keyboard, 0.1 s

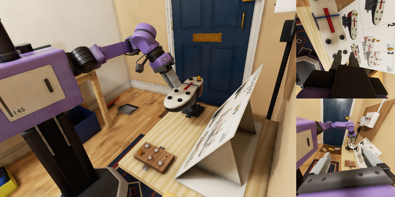R -361 120 295, 67 15 73, 71 -41 -57, 94. L 63 286 576, 44 88 -18, 39 -37 -84, 26. Camera 1293, -7 50 86, 99 14 0

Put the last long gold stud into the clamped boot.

L> a21 s20 k1 e1 j1
